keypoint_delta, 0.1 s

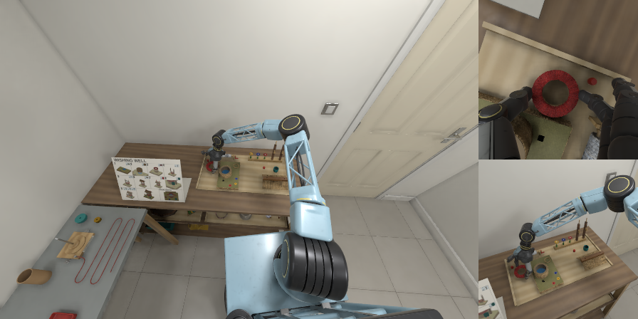R -202 943 742, -31 95 -3, -23 -4 97, 84, tips 0 -60 176, 30 104 172, 0 48 178, -30 104 172. Camera 995, 0 77 64, 100 0 0

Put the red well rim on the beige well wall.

R509471490482499524513498499t500516500i500495503m500480497r500495502
